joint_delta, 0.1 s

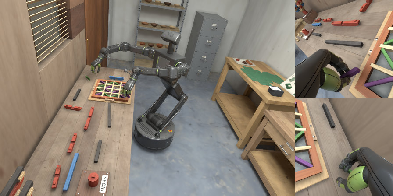R joints 90 58 -89 75 80 -56 18, 614 -399 89, -1 1 -100, 100 2 -1, 20, tips 15 29 124, 23 65 126, 6 64 126, -10 41 65, -22 39 59. L joints 105 20 -110 85 68 -72 89, 598 83 93, -1 0 -100, -95 -30 1, 6, tips 15 -35 125, 24 -56 126, 6 -57 125, -10 -42 57, -22 -41 53. Torso joints 372. Base. Camera 1470 1150 984, -61 -57 -54, -74 66 14

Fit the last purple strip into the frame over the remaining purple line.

R482469531345566507349501t500500501i500500500m500500500r500500500l500500500 L500500500500500500500494t501491497i499504499m500503499r500500500l500500500 B500500500
